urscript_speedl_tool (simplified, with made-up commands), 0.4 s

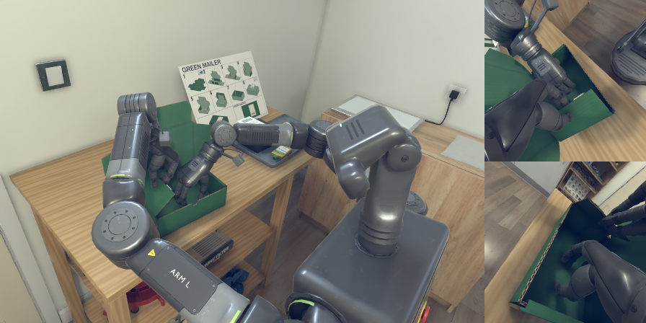R -89 653 734, -3 100 2, -77 -1 -64, 41, tips 15 19 124, 23 75 125, 6 75 125, -10 41 67, -21 39 60. L -175 551 674, -27 94 -23, -70 -35 -63, 0, tips 15 -38 124, 25 -54 126, 7 -52 125, -10 -43 56, -22 -41 51. Base. Camera 1531, 5 56 82, 100 -9 0

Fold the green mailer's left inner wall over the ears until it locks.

right: speedl(in_tool([0.000, 0.001, 0.001, 0.00, 0.00, 0.00]), a=5)
right: rq_move(146)
right: set_thumb([0.000, 0.000, 0.000])
right: set_index([0.000, 0.000, 0.000])
right: set_middle([0.000, 0.000, 0.000])
right: set_ring([0.000, 0.000, 0.000])
right: set_little([0.000, 0.000, 0.000])
left: speedl(in_tool([-0.001, 0.016, 0.005, 0.03, 0.00, 0.01]), a=5)
left: rq_move(254)
left: set_thumb([-0.001, 0.011, 0.007])
left: set_index([0.002, -0.007, 0.002])
left: set_middle([0.001, -0.007, 0.005])
left: set_ring([0.000, 0.000, 0.000])
left: set_little([0.000, 0.000, 0.000])
set_base([0.000, 0.000, 0.000])
